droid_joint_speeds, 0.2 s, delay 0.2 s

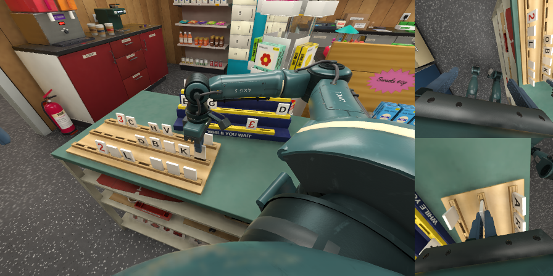R joints 91 70 -94 118 -92 87 -160, 393 -302 86, 1 0 -100, -47 88 -1, 6. L joints 125 28 -100 89 -60 97 -120, 448 106 306, 0 0 -100, 0 -100 0, 110. Torso joints 334. Base. Head -43 41. Camera 91 -57 470, 55 -51 -66, -68 -73 0

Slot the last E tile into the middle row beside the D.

[0.37, 0.31, -0.01, -0.18, 0.24, 0.30, 0.71, 1.00, 0.00, -0.01, 0.00, -0.01, 0.00, 0.01, 0.00, 0.00, -0.004, 0.000, 0.000, 0.00, 0.00, 0.00]
